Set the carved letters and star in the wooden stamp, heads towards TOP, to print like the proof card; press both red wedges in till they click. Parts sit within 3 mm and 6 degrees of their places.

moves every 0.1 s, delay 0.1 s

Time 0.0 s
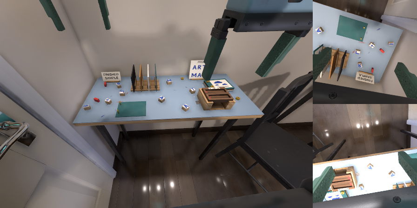C546 R542531296500600500401500489110e612501276 L455518336500600500401500489110e426490269 E493546

hold
B501499498
B504495492
B508489484
B512483476
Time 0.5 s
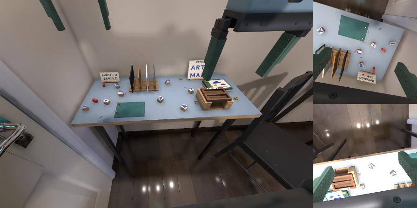C546 R542531296501600500401501489110e611501276 L455518336500600500401500489110e425491269 E494546

B516478469
B519474462
B522470457
B524467453
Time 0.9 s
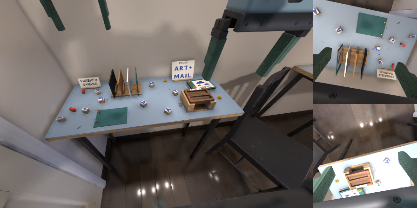C546 R542531296501600500401501489110e609501276 L455518336500600500401500489110e423490266 E493546

B525465449
B525463446
B526462445
B526463447
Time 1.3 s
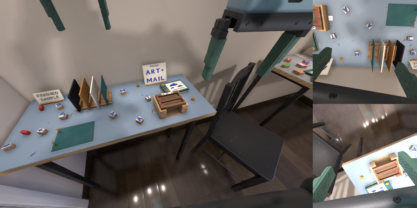C546 R542531296500600500401500489110e608501276 L455519336500600500401500489110e423490266 E493546

B526464448
B524466450
B522468453
B520471459
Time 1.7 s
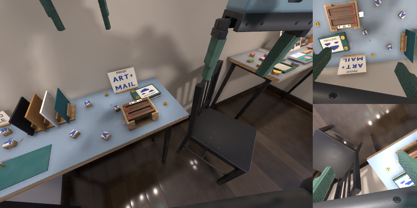C546 R542531296500600500401500489110e612501275 L455519336500600500401500489110e426490269 E493546

B518475465
B515480471
B511486478
B507491486
